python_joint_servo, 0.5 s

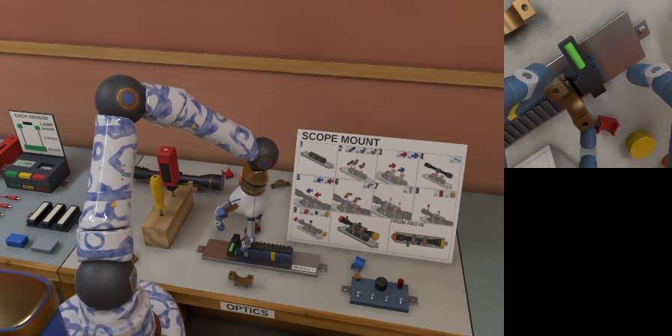R joints -11 32 -58 116 41 65 -97, 387 -172 83, 0 24 -97, 88 46 11, 80, tips 0 -48 147, 41 24 147, -41 24 147. Torso joints 487. Base. Camera -489 -423 915, 80 20 -57, 22 -98 -3
arm.servo_j([-0.196, 0.555, -1.015, 2.017, 0.714, 1.132, -1.698])
arm.gripper.move(0.080)
arm.move_thumb(0.000, -0.048, 0.147)
arm.move_index(0.041, 0.024, 0.147)
arm.move_middle(-0.041, 0.024, 0.147)
torso.move(0.487)
base.move(0.000, 0.000, 0.000)

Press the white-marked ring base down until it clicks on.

arm.servo_j([-0.203, 0.550, -1.016, 2.021, 0.711, 1.131, -1.693])
arm.move_thumb(0.000, -0.049, 0.147)
arm.move_index(0.041, 0.023, 0.146)
arm.move_middle(-0.042, 0.025, 0.147)
